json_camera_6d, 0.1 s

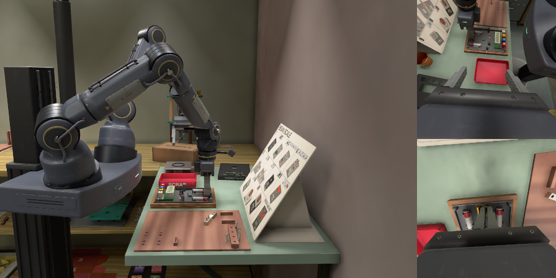R -5 188 1199, 0 98 19, 3 19 -98, 4. L -94 13 1403, 2 83 -56, -100 0 -3, 90. Base. Camera 443, 1 -98 -19
{"right": {"position": [-0.005, 0.188, 1.199], "rotation": [1.000, -0.005, 0.031, 0.031, 0.187, -0.982], "gripper": 0.004}, "left": {"position": [-0.094, 0.013, 1.403], "rotation": [0.028, -0.558, -0.830, -0.999, 0.001, -0.034], "gripper": 0.090}, "base": [0.000, 0.000, 0.000]}

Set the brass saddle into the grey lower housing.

{"right": {"position": [-0.007, 0.188, 1.199], "rotation": [1.000, -0.005, 0.031, 0.031, 0.187, -0.982], "gripper": 0.000}, "left": {"position": [-0.094, 0.013, 1.403], "rotation": [0.028, -0.557, -0.830, -0.999, 0.001, -0.034], "gripper": 0.090}, "base": [0.000, 0.000, 0.000]}
